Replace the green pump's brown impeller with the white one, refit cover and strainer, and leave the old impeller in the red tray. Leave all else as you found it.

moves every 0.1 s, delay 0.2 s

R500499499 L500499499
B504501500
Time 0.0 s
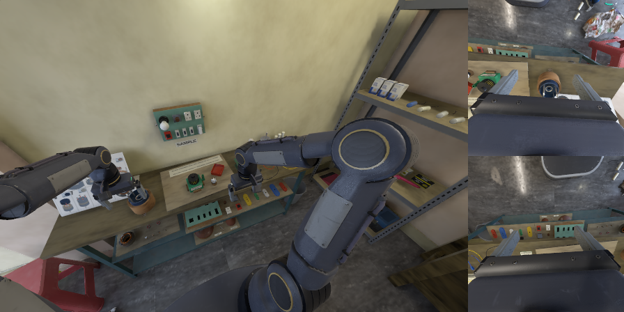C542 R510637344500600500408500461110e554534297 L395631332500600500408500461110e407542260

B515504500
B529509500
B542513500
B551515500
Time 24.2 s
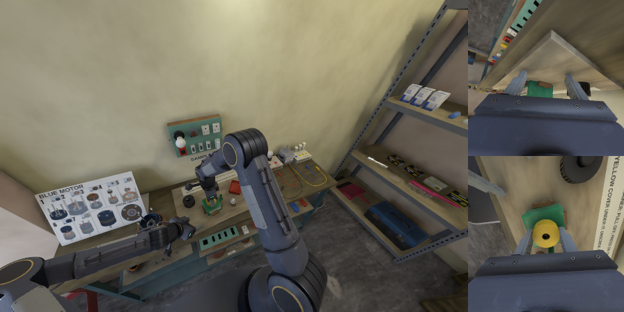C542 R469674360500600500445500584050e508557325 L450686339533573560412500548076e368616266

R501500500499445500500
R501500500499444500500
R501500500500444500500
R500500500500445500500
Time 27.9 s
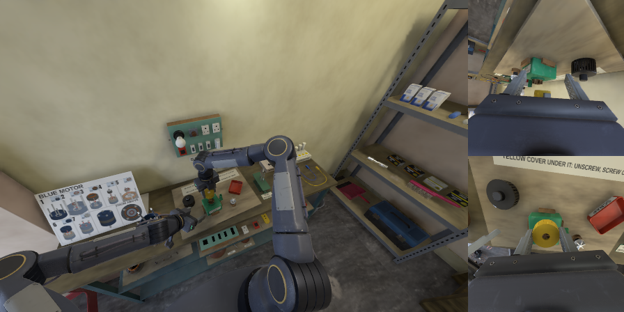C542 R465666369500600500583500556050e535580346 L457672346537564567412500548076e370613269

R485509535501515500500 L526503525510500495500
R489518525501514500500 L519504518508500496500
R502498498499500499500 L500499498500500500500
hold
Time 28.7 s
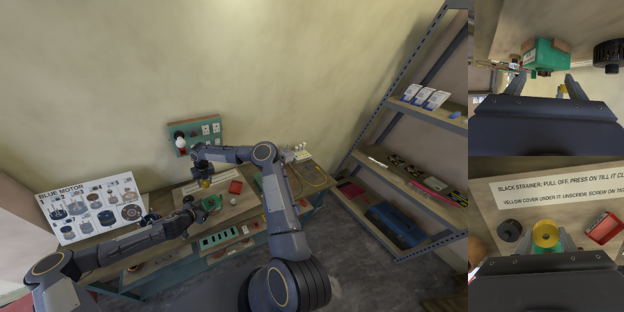C542 R459667382499600500591501542050e527586347 L466672356541553574412500548076e374628274

R501503498500501500500 L503500502501500500500
R502507497500503500500 L506501506503500499500
R502515497500507500500 L508502508503500498500
R502521497500510500500 L507504508503500499500
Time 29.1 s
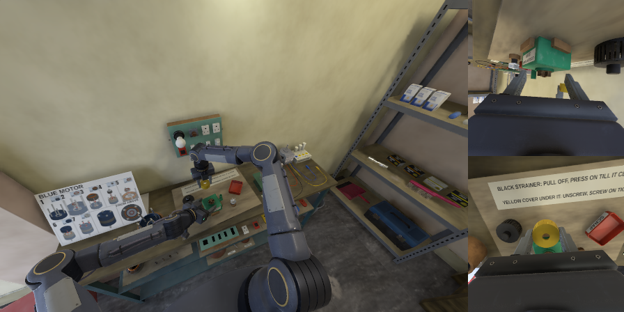C542 R460669381499600500591501541050e527586347 L467673357541552575412500548076e375631275

R502525497500511499500 L505506505502500499500
R501526498500511499500 L503508501
R500522499501510500500 L501509500
R500518499501507500500 L499512499
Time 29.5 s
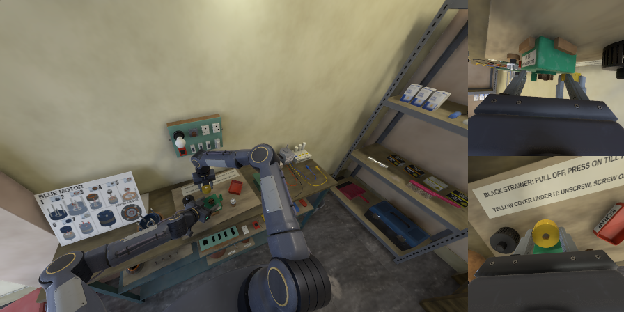C542 R460679380500600499597500526050e525591348 L469675359542549576413500549076e377636275

R500513500500503500500 L498514499499499501500
R500511500
R501506500
R501502500
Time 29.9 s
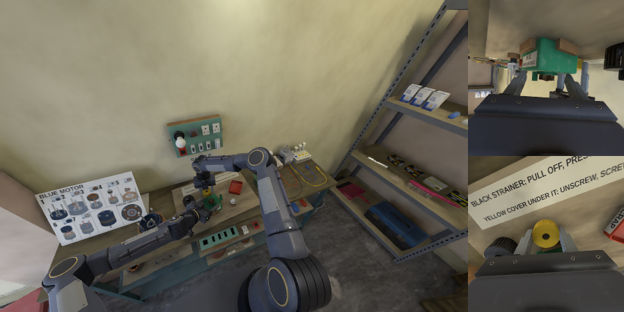C542 R460686381500600500598500519050e523594350 L469675360543546578413500549076e378639274

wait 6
R500500500500500500513
hold
hold
hold
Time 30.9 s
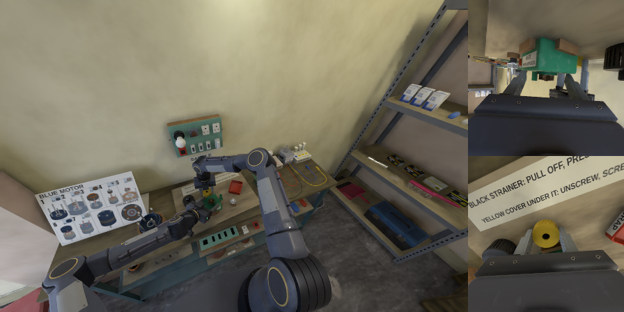C542 R460686381500600500598500519050e523595350 L469675360543545578413500549076e377640274

hold
hold
R501498499
R501493499500503500500
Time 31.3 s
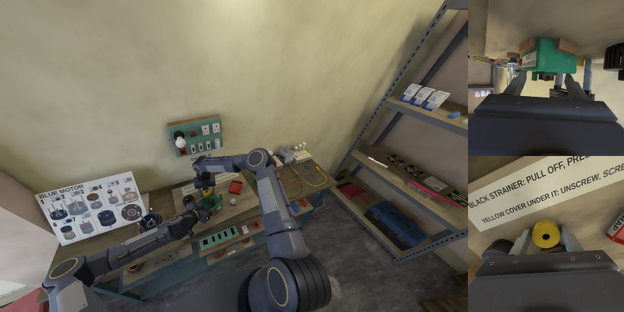C542 R460686381500600500598500519063e523595350 L469675360543545578413500549076e378640274

R501487499500507500500
R501478497500511500500
R503471493500514500500
R506467488500517500500
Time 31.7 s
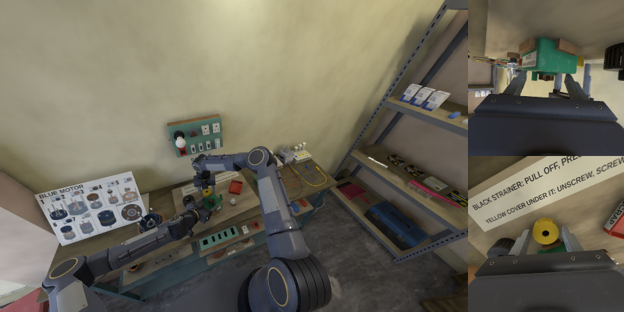C542 R460679380500600500600500507063e524591349 L469675360543545578413500549076e378640274

R508470483500518500480
R511477477500518500500
R513486472500518500500
R514493471500517500500
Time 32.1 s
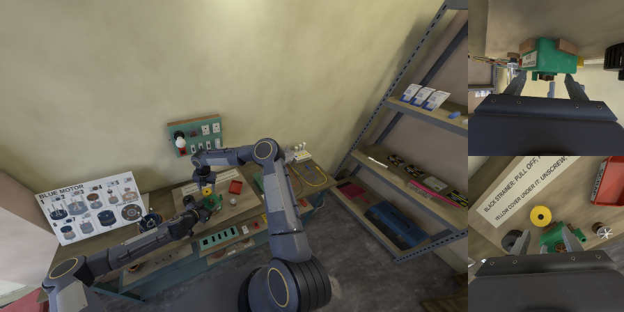C542 R464668372500600500598500480062e529578345 L469675360543545578413500549076e378640274

R514498472499515500500e512485493
R510501479499511500500e509491496
R506501486500507500500e505494497
R503500493
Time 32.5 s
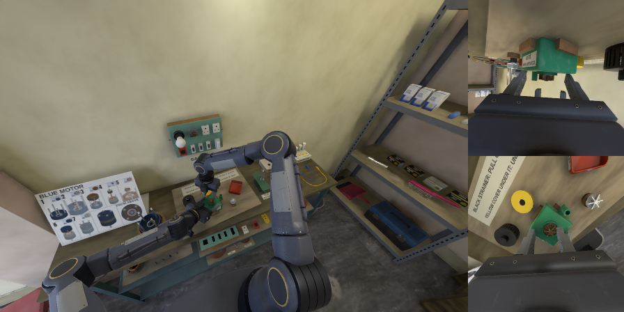C542 R468667362500600500593500462043e534571342 L469675360543545578413500549076e377640274

hold
R500499500499500500500
hold
hold
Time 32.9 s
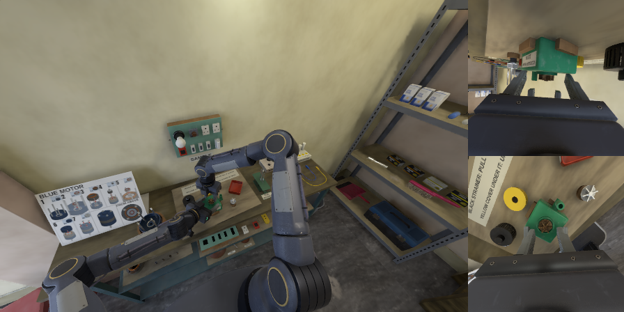C542 R469667360500600500592500460043e534570341 L469675360543545578413500549076e377640274

R501502500500503500500 L499514499
R501505500501506500500
R500509500501507500500
R500511500500507500500
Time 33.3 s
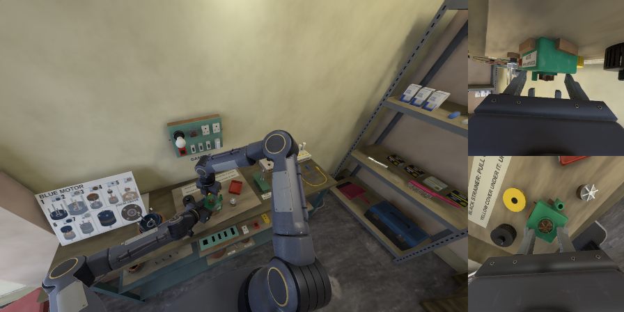C542 R469669360500600500589500455043e534570341 L469675360543545578413500549076e378640274

R500513501500505500500
R500512500
R501508500
R501502500
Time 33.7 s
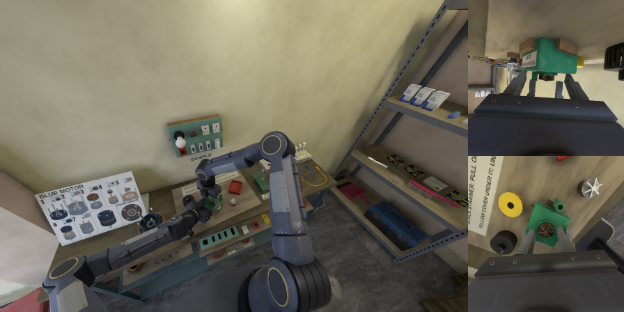C542 R469674361500600500586500450043e532573343 L469675360543545578413500549076e378640274

hold
R500499499500500500493
hold
hold
hold
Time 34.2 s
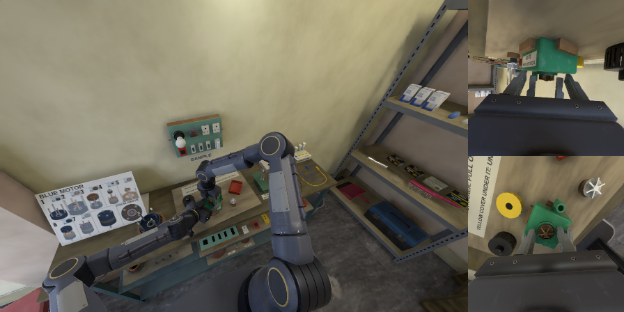C542 R469674360500600500586500450043e532573343 L469675360543545578413500549076e378640274

R501500500500500500493
hold
R501500500500500500493
hold
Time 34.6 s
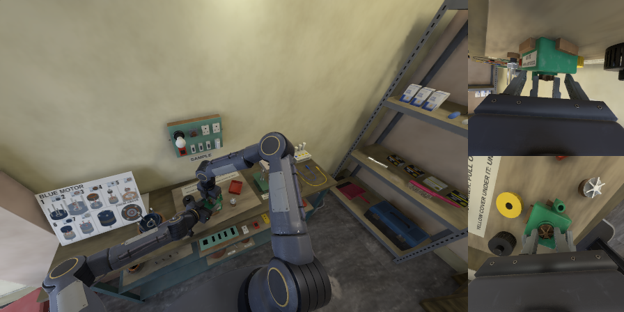C542 R469674361500600500586500450031e532573343 L469675360543545578413500549076e378640274

R501500500500500500493
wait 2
R501493500
R501487500
R500482500
R500477500 L499512499
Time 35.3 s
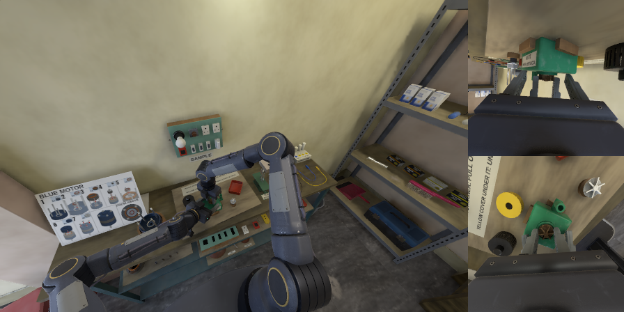C542 R469673360500600500586500450030e533572342 L469675360543545578413500549076e378640274

R501471501500499500500 L499505499
R504470503500497500500 L498496498
R514478511500497500500 L495492494495500503500
R523488519500497500500 L490490488495500503500
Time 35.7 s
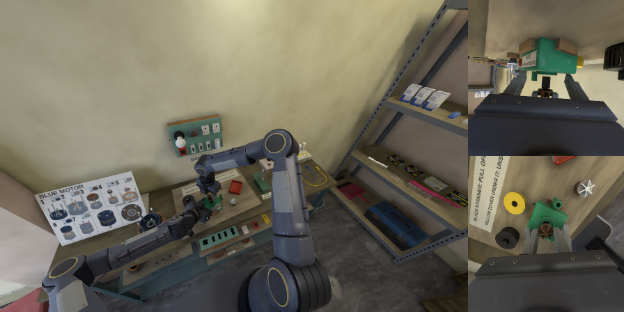C542 R469663361500600500587500451030e535566339 L469674360542547577412500548076e377637275

R532495527500496500500 L480493478492500505500
R536499532500496500500 L470498469488500507500
R538500533500496500500e523509503 L467504464487500507500
R538501533501496500500e522510503 L469511465487500507500
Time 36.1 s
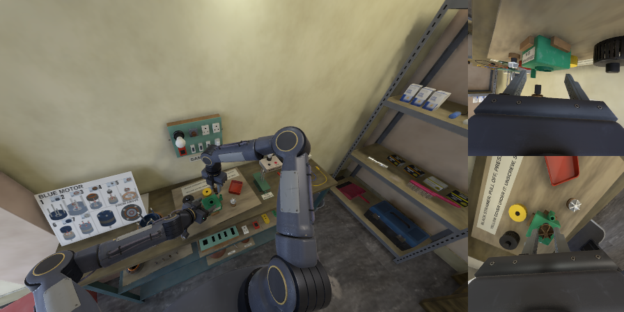C542 R482658372500600500590500456030e544566338 L460671351538560571412500548076e371620272

R537501533501496500500e519510503 L477522473489500506500
R534504530500496500500e514511504 L487532483492500504500
R525514521500496499500e509515506 L494530491495500503500
R514523512501497499500 L498521496
